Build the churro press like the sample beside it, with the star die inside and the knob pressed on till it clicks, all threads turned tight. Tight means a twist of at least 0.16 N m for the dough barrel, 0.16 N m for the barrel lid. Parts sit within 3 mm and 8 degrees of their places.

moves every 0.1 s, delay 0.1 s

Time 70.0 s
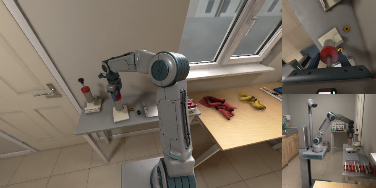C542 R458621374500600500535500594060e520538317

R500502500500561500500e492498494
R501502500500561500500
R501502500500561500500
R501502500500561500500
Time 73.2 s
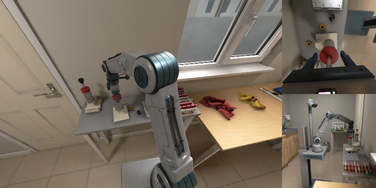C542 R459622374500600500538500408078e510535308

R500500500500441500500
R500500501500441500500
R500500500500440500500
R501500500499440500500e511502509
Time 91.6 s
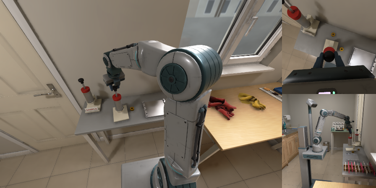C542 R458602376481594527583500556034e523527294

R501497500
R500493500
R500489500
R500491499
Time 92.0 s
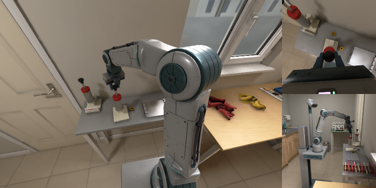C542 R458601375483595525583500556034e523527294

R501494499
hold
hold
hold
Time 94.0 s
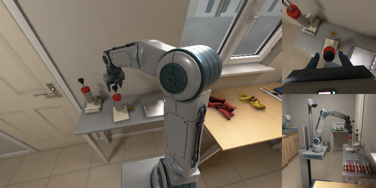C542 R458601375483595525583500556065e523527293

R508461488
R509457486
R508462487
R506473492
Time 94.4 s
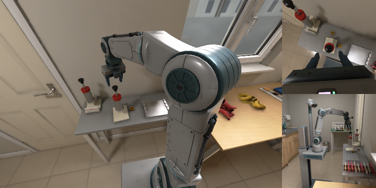C542 R461586370483595525583500556065e525525286

R504484495
hold
hold
hold
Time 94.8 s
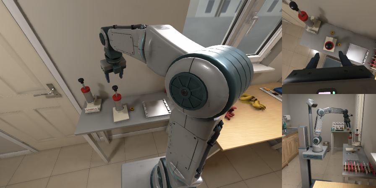C542 R463580368483595525583500556065e525525282

hold
R500500500
hold
hold
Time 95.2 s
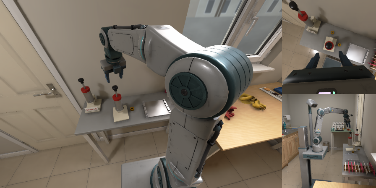C542 R463580368483595525583500556065e525525282

hold
hold
hold
hold
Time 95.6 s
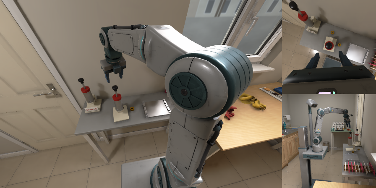C542 R463580368483595525583500556065e525525282

done
